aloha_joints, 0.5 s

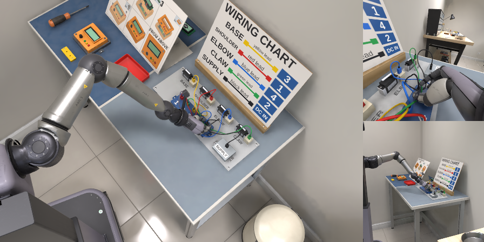R joints 106 43 -59 96 21 10 108, 79 -704 54, 21 -64 -74, -95 -30 -1, 10, tips 13 24 104, 13 55 106, 5 37 62, -8 34 55. Torso joints 811. Base. Camera -394 -377 1286, 38 -18 -91, -38 -93 2
[1.847, 0.750, -1.027, 1.668, 0.369, 0.179, 1.893, 0.12, 0.013, 0.024, 0.104, 0.013, 0.055, 0.106, 0.005, 0.037, 0.062, -0.008, 0.034, 0.055, 0.811, 0.000, 0.000, 0.000]

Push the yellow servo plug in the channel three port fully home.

[1.953, 0.626, -1.119, 1.819, 0.375, 0.143, 1.895, 0.12, 0.012, 0.023, 0.104, 0.012, 0.055, 0.105, 0.005, 0.037, 0.062, -0.008, 0.034, 0.055, 0.811, 0.000, 0.000, 0.000]
